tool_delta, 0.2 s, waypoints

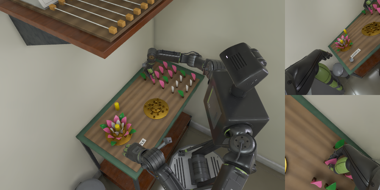R 29 1117 1074, 43 86 -28, -71 51 49, 3, tips 15 37 125, 23 56 126, 6 56 126, -9 40 59, -21 39 54. L -53 881 346, 0 100 0, 70 0 -71, 96, tips 15 12 123, 21 -106 124, 4 -106 125, -13 -107 122, -28 -104 102. Base. Camera 1192, -3 78 63, 100 4 0

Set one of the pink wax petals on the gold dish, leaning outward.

R503492489500498497497t502516494i499492497m500493496r499501498l500500499 L500500500t500500500 B500500500
